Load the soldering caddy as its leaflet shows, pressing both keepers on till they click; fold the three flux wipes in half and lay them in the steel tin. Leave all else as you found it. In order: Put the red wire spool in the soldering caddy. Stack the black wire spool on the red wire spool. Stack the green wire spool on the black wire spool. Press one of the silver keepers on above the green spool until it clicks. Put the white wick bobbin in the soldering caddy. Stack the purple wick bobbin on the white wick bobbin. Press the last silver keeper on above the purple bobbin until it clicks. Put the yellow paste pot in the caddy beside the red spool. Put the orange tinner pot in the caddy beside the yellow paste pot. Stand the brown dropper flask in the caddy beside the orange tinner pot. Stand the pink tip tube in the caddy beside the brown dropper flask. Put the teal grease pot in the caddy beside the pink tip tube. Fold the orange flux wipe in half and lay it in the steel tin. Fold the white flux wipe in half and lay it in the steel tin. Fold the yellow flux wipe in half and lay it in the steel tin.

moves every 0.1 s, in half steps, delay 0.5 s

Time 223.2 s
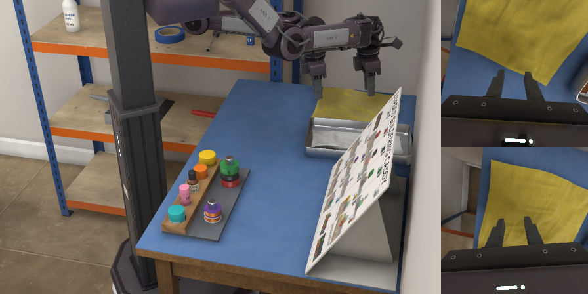C533 R608734688511599501502501400034e533664631 L567734687511599501502501400035e473676713

R502498494500504502503 L500500502500504502503
R505498484500512504500 L506500504500512504500e530486501
R509500478500518504506 L510498504500518506505
R511500475500520506500 L512500503500520506500e540478500
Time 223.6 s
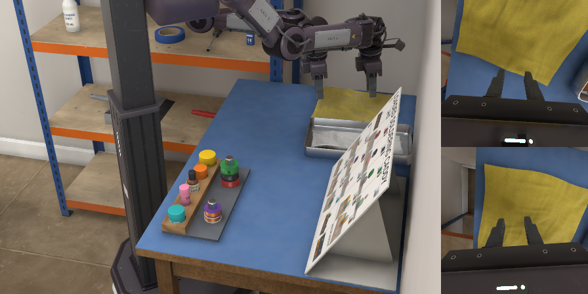C533 R608734687510599501498501400034e533663631 L568734687510599501499501400035e477674714

R509500476500520506500 L512500503500520506503e542478502
R509500476500520506500 L512500505500520506500e540476502
R509500476500518506505 L510500506500520506500e536478500
R509500478500518504500 L508500504500518506500e534476500
